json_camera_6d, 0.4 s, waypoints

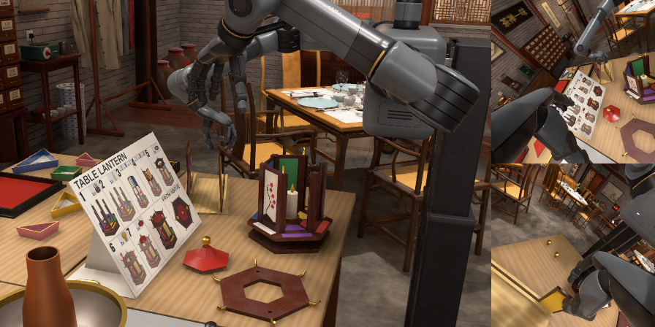R -82 -54 1654, -2 94 34, 100 1 4, 28, tips 17 24 123, 26 69 125, 6 69 125, -13 40 67. L -43 -120 1050, -3 95 33, 59 28 -76, 96, tips 17 13 122, 29 -105 124, 6 -107 124, -18 -107 121. Base. Camera 712, 3 -94 -33
{"right": {"position": [-0.082, -0.054, 1.654], "rotation": [-0.037, -0.337, 0.941, 0.999, 0.010, 0.043], "gripper": 0.028, "thumb": [0.017, 0.024, 0.123], "index": [0.026, 0.069, 0.125], "middle": [0.006, 0.069, 0.125], "ring": [-0.013, 0.040, 0.067]}, "left": {"position": [-0.043, -0.120, 1.050], "rotation": [0.810, -0.171, 0.560, 0.585, 0.278, -0.762], "gripper": 0.096, "thumb": [0.017, 0.013, 0.122], "index": [0.029, -0.105, 0.124], "middle": [0.006, -0.107, 0.124], "ring": [-0.018, -0.107, 0.121]}, "base": [0.000, 0.000, 0.000]}

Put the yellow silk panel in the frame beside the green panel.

{"right": {"position": [-0.077, -0.013, 1.661], "rotation": [0.005, -0.339, 0.941, 1.000, 0.028, 0.005], "gripper": 0.028, "thumb": [0.017, 0.024, 0.123], "index": [0.025, 0.069, 0.125], "middle": [0.006, 0.069, 0.124], "ring": [-0.013, 0.040, 0.067]}, "left": {"position": [-0.043, -0.120, 1.050], "rotation": [0.810, -0.172, 0.560, 0.585, 0.277, -0.762], "gripper": 0.096, "thumb": [0.017, 0.013, 0.122], "index": [0.029, -0.106, 0.124], "middle": [0.006, -0.106, 0.125], "ring": [-0.018, -0.107, 0.121]}, "base": [0.000, 0.000, 0.000]}
